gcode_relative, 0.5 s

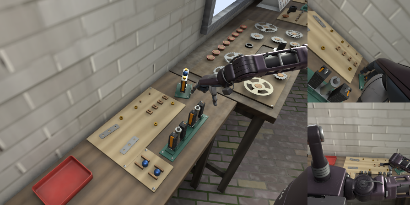R 438 -308 983, 3 -1 -100, 100 0 3, 61, tips 13 -11 103, 13 89 104, 5 37 62, -8 34 55, -18 33 50. Base. Camera 223 276 1536, 44 -56 -70, -79 -62 1

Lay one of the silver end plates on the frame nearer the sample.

G91 G1 X18.8 Y40.7 Z21.3 A0.1 B0.0 C0.4 S37.5
M100 (thumb) 0.0 16.0 -7.2
M100 (index) 0.0 -17.7 -10.6
